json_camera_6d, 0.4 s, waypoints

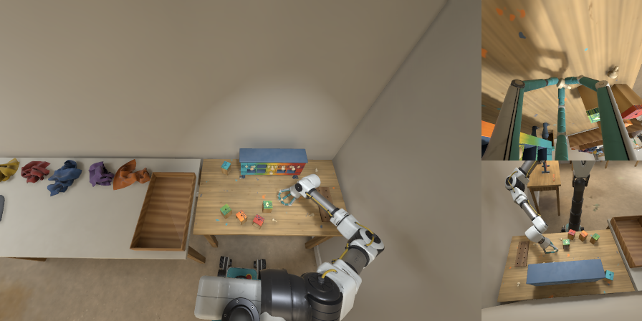R 272 259 1260, -37 49 79, -76 33 -56, 14, tips 0 -14 199, 11 6 199, -12 6 199. Base. Camera 2039, -1 -54 -84
{"arm": {"position": [0.272, 0.259, 1.260], "rotation": [0.537, 0.807, -0.247, -0.757, 0.331, -0.564], "gripper": 0.014, "thumb": [0.000, -0.014, 0.199], "index": [0.011, 0.006, 0.199], "middle": [-0.012, 0.006, 0.199]}, "base": [0.000, 0.000, 0.000]}

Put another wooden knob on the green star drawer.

{"arm": {"position": [0.270, 0.255, 1.246], "rotation": [0.634, 0.763, -0.125, -0.770, 0.608, -0.194], "gripper": 0.000, "thumb": [0.000, -0.007, 0.197], "index": [0.005, 0.000, 0.196], "middle": [-0.005, 0.000, 0.196]}, "base": [0.000, 0.000, 0.000]}
